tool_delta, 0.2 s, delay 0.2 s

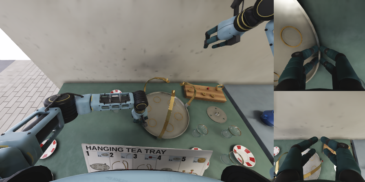R 329 224 450, -1 77 64, 100 1 0, 5, tips 19 -11 131, 19 11 131, -19 18 131, -19 -18 131. L 15 614 253, 0 100 0, -95 0 -32, 0, tips 19 7 131, 19 -8 131, -19 -8 131, -19 7 131. Base. Head 0 52. Camera 633, 0 79 61, 100 0 0

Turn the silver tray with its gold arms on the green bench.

R500500500500500500501m500500500r500500500 L500500496500500500500t500477485i500537471m500537471r500463471 B500500500
